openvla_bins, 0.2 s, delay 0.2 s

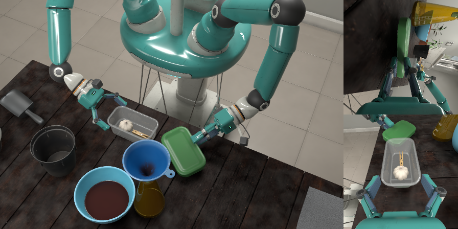R -181 9 1295, 75 63 19, -46 70 -55, 96. L 82 82 1257, -83 55 7, -35 -43 -84, 16. Camera 1082, 2 -61 -79

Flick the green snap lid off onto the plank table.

130 124 121 125 92 121 220 127 126 125 131 133 124 79
